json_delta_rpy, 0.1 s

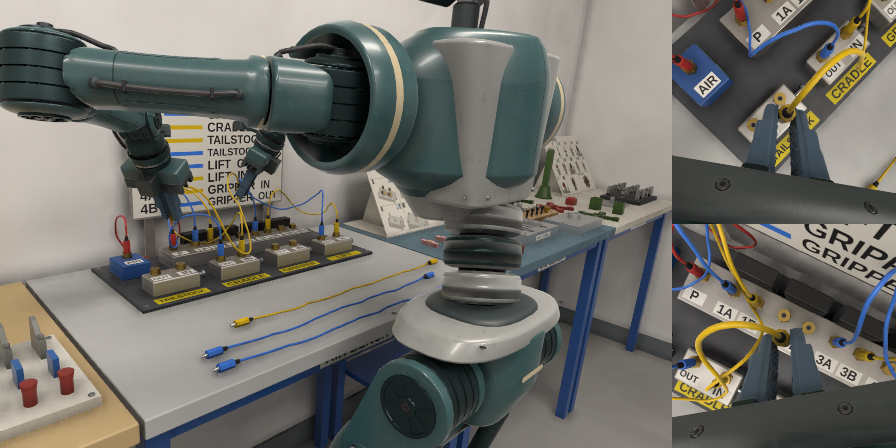R 600 -7 167, 40 25 -88, 62 -78 6, 13. L 489 228 167, 29 -40 -87, -84 -55 -3, 12. Base. Camera -397 653 408, 69 -68 -25, -69 -72 6

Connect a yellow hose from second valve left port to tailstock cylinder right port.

{"right": {"position": {"x": 7.9, "y": 4.6, "z": -13.5}, "rotation": {"roll": 1.8, "pitch": -1.3, "yaw": -0.7}, "grip": 0.00}, "left": {"position": {"x": 4.7, "y": -4.8, "z": -15.1}, "rotation": {"roll": -1.8, "pitch": -0.8, "yaw": 0.7}, "grip": 0.00}}
